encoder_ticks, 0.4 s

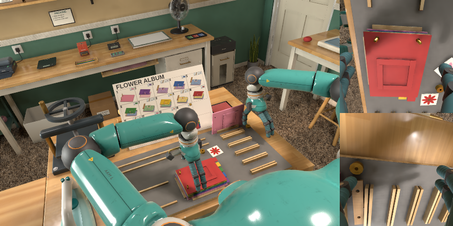R joints 86 67 -71 86 -82 96 26, 487 -308 941, -19 -3 -98, -96 -20 20, 120, tips 0 -69 145, 12 67 147, -12 68 147. L joints 100 49 -75 118 -86 84 90, 372 50 967, 2 -4 -100, 100 -1 2, 126, tips 0 75 146, 12 -73 146, -12 -73 147. Torso joints 470. Base. Camera -157 262 1638, 78 -23 -59, -35 -93 -10
3023,2810,1238,3022,1118,3137,2341,120,0,-69,145,12,67,147,-12,68,147,3182,2601,1189,3391,1070,2998,3072,126,0,75,146,12,-73,146,-12,-73,147,470,0,0,2048

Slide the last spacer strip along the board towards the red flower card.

3014,2805,1232,3037,1106,3125,2364,120,0,-69,145,12,68,147,-12,68,146,3182,2601,1189,3391,1070,2998,3072,126,0,74,146,12,-73,147,-12,-72,147,470,0,0,2048
